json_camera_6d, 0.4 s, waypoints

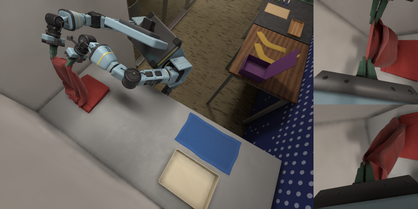R -658 -304 901, -28 90 32, 35 -21 91, 3. L -539 -243 867, -76 50 41, 36 -20 91, 4. Base. Camera 1907, 4 -43 -90
{"right": {"position": [-0.658, -0.304, 0.901], "rotation": [-0.894, -0.369, 0.254, 0.348, -0.215, 0.913], "gripper": 0.003}, "left": {"position": [-0.539, -0.243, 0.867], "rotation": [-0.536, -0.844, 0.021, 0.359, -0.205, 0.911], "gripper": 0.004}, "base": [0.000, 0.000, 0.000]}

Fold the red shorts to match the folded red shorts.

{"right": {"position": [-0.627, -0.325, 0.936], "rotation": [-0.887, -0.376, 0.268, 0.395, -0.320, 0.861], "gripper": 0.004}, "left": {"position": [-0.508, -0.263, 0.902], "rotation": [-0.559, -0.829, -0.030, 0.406, -0.305, 0.861], "gripper": 0.000}, "base": [-0.001, 0.000, 0.000]}
